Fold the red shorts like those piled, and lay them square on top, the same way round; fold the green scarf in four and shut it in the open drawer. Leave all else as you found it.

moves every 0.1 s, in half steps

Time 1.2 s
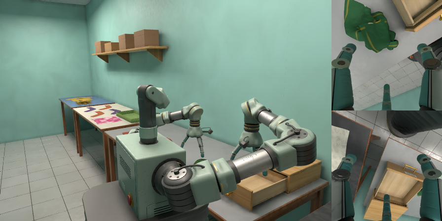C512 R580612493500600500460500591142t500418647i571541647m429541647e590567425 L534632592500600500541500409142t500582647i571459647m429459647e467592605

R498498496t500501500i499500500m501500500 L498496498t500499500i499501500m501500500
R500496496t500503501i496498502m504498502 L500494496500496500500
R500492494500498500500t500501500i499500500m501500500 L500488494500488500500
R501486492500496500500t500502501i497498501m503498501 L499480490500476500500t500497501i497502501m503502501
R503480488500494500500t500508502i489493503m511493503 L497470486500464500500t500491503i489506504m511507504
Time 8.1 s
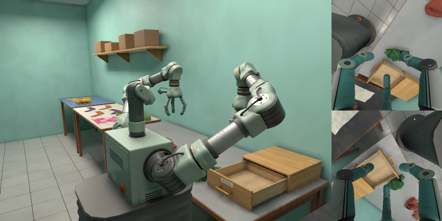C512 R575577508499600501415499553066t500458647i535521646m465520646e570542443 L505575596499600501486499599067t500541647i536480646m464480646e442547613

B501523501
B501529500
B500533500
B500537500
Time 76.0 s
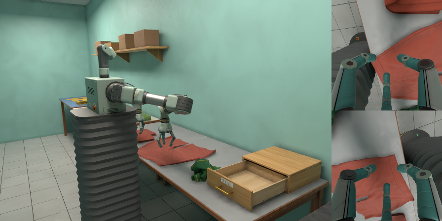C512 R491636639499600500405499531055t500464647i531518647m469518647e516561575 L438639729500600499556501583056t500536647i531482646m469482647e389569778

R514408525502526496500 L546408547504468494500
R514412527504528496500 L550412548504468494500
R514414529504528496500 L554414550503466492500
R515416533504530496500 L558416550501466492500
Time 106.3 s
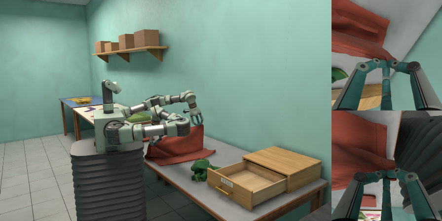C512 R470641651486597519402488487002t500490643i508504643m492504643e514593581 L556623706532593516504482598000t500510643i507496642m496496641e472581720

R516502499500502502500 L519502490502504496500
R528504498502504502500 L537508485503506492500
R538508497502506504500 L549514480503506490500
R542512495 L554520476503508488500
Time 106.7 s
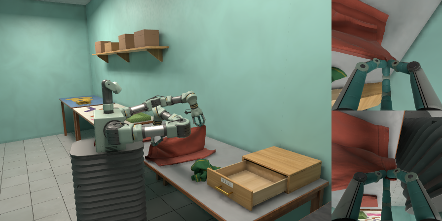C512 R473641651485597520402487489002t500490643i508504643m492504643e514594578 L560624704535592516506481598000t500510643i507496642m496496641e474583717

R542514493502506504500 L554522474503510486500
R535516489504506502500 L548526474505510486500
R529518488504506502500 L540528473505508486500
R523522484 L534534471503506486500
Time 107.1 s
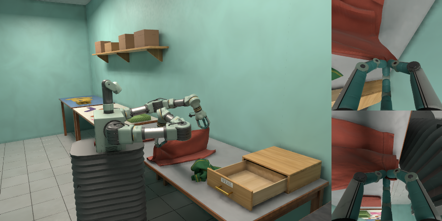C512 R479644649484596522401485491002t500490643i508504643m492504643e514597572 L569628700542589516509478597000t500510643i507496642m496496641e477587711

R519524483502502502500 L528538470501504488500
R517528481 L524546470499502490500
R515532481502500502500 L522550468499502492500
R512536479502500502500 L520556470499500492500
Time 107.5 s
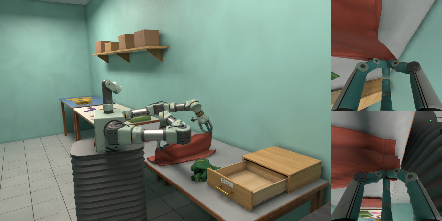C512 R483648647483596523402485492002t500490643i508504643m492504643e514600567 L574635695547587515509478597000t500510643i507496642m496496641e479592707

R512536479502500502500 L518560473501500492500
R511538481502500502500 L516562475501500492500
R511538483502500502500 L514562475501502492500
R509538485502500502500 L512562479499502492500
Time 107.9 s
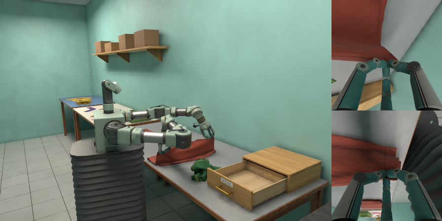C512 R485655644482595524402483492002t500490643i508504643m492504643e513605563 L577645691550585516509477597000t500510643i507496642m496496641e480599704

R509540487504500502500 L510562479
R507538487 L511562481500500496500
R507540487504500502500 L511562483
R505540490 L509562485
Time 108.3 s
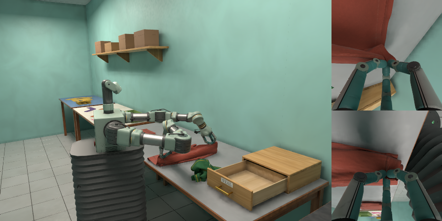C512 R486661642481595526402483491002t500490643i508504643m492504643e512610559 L579655688552584515509477597000t500510643i507496642m496496641e481605701

R505540492502500502500 L507562487
R504536494502500502500 L503554490
R502528496 L502544494
R500518496 L498526496
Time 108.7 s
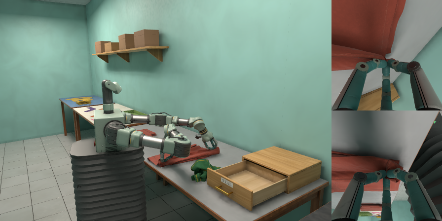C512 R487666641480594527402482491002t500490643i508504643m492504643e511614556 L581663686552584515508477597000t500510643i507496642m496496641e481610695

R498508498
hold
hold
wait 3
R496498504 L492496505
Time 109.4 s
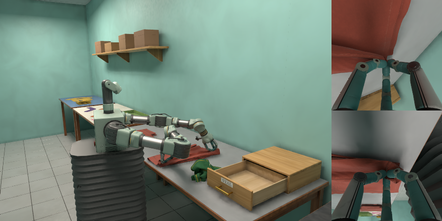C512 R488668640480594527402482491002t500490643i508504643m492504643e511615555 L581666686552584515508477597000t500510643i507496642m496496641e481611694

hold
hold
hold
hold
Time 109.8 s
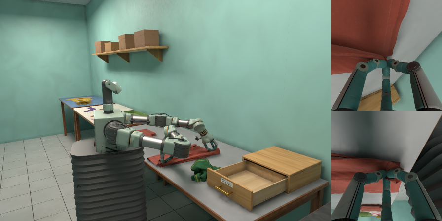C512 R487668641480594527402482491002t500490643i508504643m492504643e511615556 L581666687552584515508477597000t500510643i507496642m496496641e481611695

R492492505504500502500 L489486509502500502500
R489486511508498503500 L481476517506498504500
R481476519515494507500 L472460530512498505500
R476470526521492508500 L463450539515498507500e495462540
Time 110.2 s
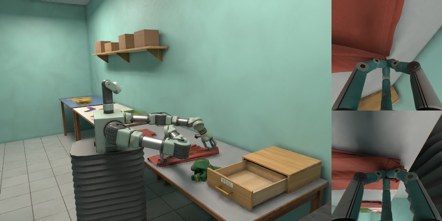C512 R486666643478592531403480489002t500490643i508504643m492504643e511616556 L579662689551584519508473596000t500510643i507496642m496496641e481610698

R472466530523492508500 L457444545519496509500e491452543
R470464532525492510500 L454440550519496509500
R470464532525490510500 L454440550519496509500
R470464532527490510500 L454438550519496511500
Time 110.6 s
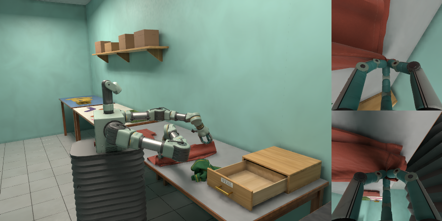C512 R482661648471586542404477481002t500490643i508504643m492504643e510619555 L572654697547584528508464593000t500510643i507496642m496496641e479602706

R470464532527490510500 L454438550521496510500
R470464532525490510500 L454438550521496510500
R470464532525490510500 L456438550521496508500
R470464532525490510500 L456438552519496509500
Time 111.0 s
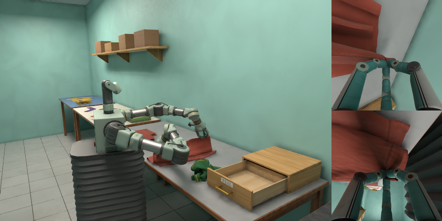C512 R478656652465579550407475474002t500490643i508504643m492504643e509622555 L567646704542583537508456589000t500510643i507496642m496496641e477594712

R470464532527492510500 L456438552519496511500
R470464532527492510500 L456438550519496511500
R470464532527490510500 L456438550521496510500
R470464532525490510500 L456438548521496508500
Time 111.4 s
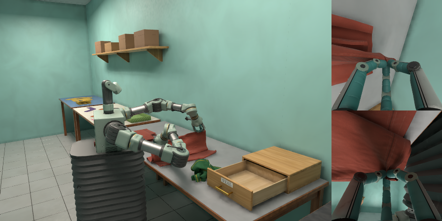C512 R473650658458569559410475465002t500491643i508504643m492504643e508627556 L559636713537580547509446584000t500510643i507496642m497496641e474585716

R470464532525490510500 L456438550521496508500
R470464532525490510500 L456438550519496509500
R470464532527492510500 L456438550519496511500
R470464532527492510500m531483471 L456438552519496511500
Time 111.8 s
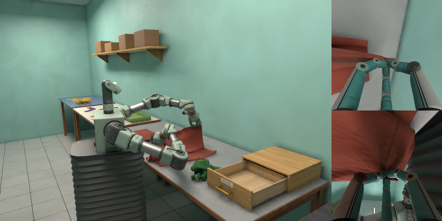C512 R469645664451558565413475457002t500491643i508504643m492504643e507631559 L553626721532576556510438578000t500510643i507496642m497496641e471577719

R470464532527492510500 L456438550521496510500
R470464532525490510500 L456438550521496508500
R471464534525490510500 L456438550521496508500
R472466532525490510500 L456440550519496509500
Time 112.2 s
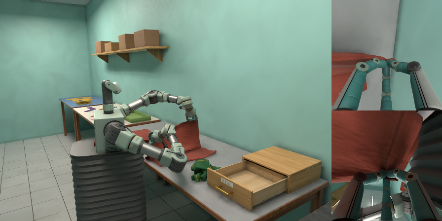C512 R464639669445546570417477450002t500491643i508504643m492504643e506636562 L546617729528571565512431571000t500510643i507496642m497496641e467570722

R474470528523492508500 L461448541517496509500
R480476522519494507500 L468458533515496507500
R485484513 L480472522
hold
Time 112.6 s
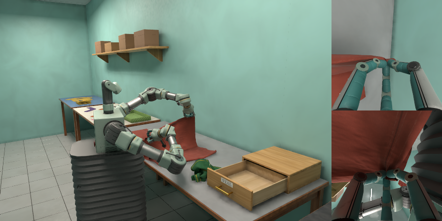C512 R462636672442538572419479445002t500491643i508504643m492504643e504640566 L542612734524568570513427567000t500510643i507496642m497496641e464564723

hold
hold
hold
hold
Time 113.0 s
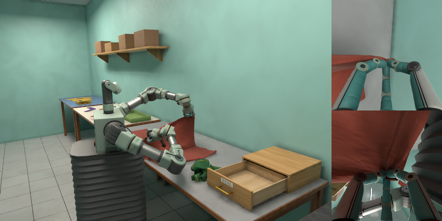C512 R461636673441537572419479445002t500491643i508504643m492504643e504641566 L542611734524567570513426566000t500510643i507496642m497496641e464564723

hold
hold
hold
R498498498
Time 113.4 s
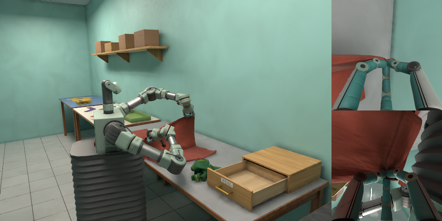C512 R461636673441537572419479445002t500491643i508504643m492504643e504641566 L542611734524567570513426566000t500510643i507496642m497496641e464564723

hold
hold
hold
hold
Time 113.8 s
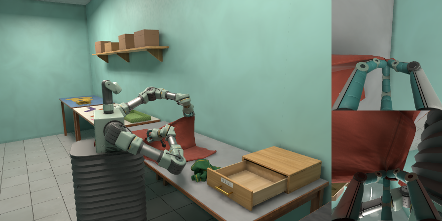C512 R461636672441537572419479445002t500491643i508504643m492504643e504641566 L542611734524567570513426566000t500510643i507496642m497496641e464564723

hold
hold
hold
hold
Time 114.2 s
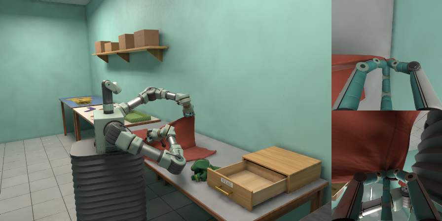C512 R461636672442537572419479445002t500491643i508504643m492504643e504641566 L542611734524567570513426566000t500510643i507496642m497496641e464564723

hold
hold
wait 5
R500502494 L503504492500500498500
R505506488500498498500 L511514483498502496500
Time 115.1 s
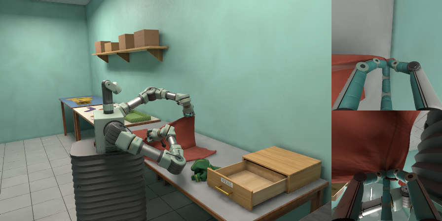C512 R462636672442537572419479445002t500491643i508504643m492504643e504641566 L542611734524567570513426566000t500510643i507496642m497496641e464564723

R511512481 L522528468498504494500
R518516475500498496500 L531538460495504492500
R520520472500498496500 L534546451493504492500e532532469
R522522470500498494500 L538550449493504490500e533534465
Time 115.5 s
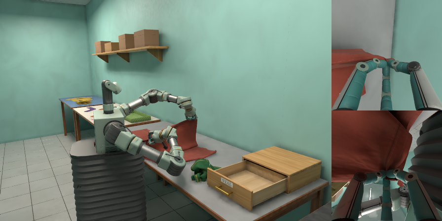C512 R464639669441538571419480444002t500491643i508504643m492504643e503641562 L547617728528568568511428568000t500510643i507496642m497496641e467568720

R522524468 L538550449493506490500
R522524468498498494500 L538552449493506490500
R522524470 L536552451493506490500
R522524470498498494500 L536552451493506490500
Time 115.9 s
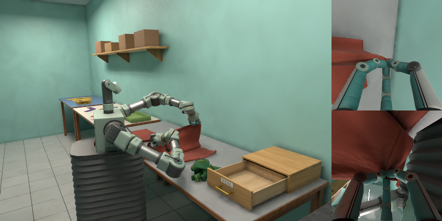C512 R468643664442540571419482444002t500491643i508504643m492504643e502641557 L553626720533569565510429570000t500510643i507496642m497496641e472573715

R522524470 L536552451493506490500e529542462
R520524470500498494500 L536554451493506490500e529540458
R520524470498498494500 L536554451493506490500e527542458
R520524472498498494500 L536554451491506489500e525550464
